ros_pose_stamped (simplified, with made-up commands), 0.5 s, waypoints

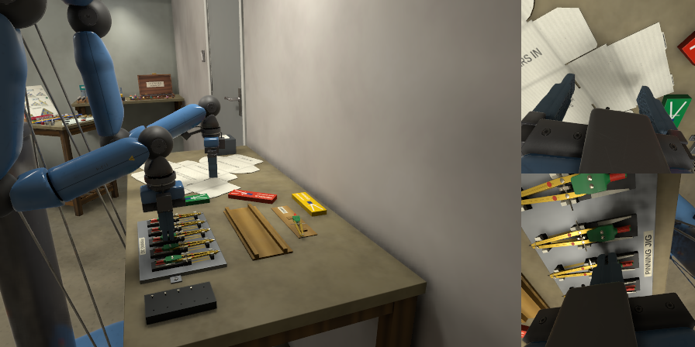R 290 -147 38, 2 1 -100, -98 -20 -2, 3. L 399 287 57, 0 0 -100, 0 -100 0, 94. Base. Camera 420 -941 441, 11 94 -31, 99 -13 -2
right_pose: {position: {x: 0.2898, y: -0.1466, z: 0.0384}, orientation: {x: -0.775, y: 0.632, z: -0.005, w: 0.010}}
right_gripper: {position: 0.0031}
left_pose: {position: {x: 0.3990, y: 0.2869, z: 0.0572}, orientation: {x: 1.000, y: 0.000, z: 0.000, w: 0.000}}
left_gripper: {position: 0.0940}
base: {forward: 0.0000, left: 0.0000, turn_left: 0.000}

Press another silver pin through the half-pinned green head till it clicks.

right_pose: {position: {x: 0.2899, y: -0.1465, z: 0.0392}, orientation: {x: -0.775, y: 0.632, z: -0.005, w: 0.008}}
right_gripper: {position: 0.0182}
left_pose: {position: {x: 0.3997, y: 0.2865, z: 0.0572}, orientation: {x: 1.000, y: 0.000, z: 0.000, w: 0.000}}
base: {forward: 0.0000, left: 0.0004, turn_left: -0.001}
